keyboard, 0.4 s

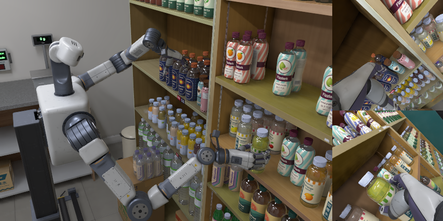R 376 653 1010, 81 1 58, 58 0 -81, 52, tips 14 14 124, 21 81 125, 4 81 125, -13 82 122, -27 82 110. L 46 468 1414, 4 97 23, -92 12 -36, 96, tips 15 12 123, 21 -106 124, 4 -106 125, -13 -107 122, -28 -104 102. Base. Camera 1925, 0 43 90, 100 0 0

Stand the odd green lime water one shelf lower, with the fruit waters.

R> d33 f12 w20 q3 x15
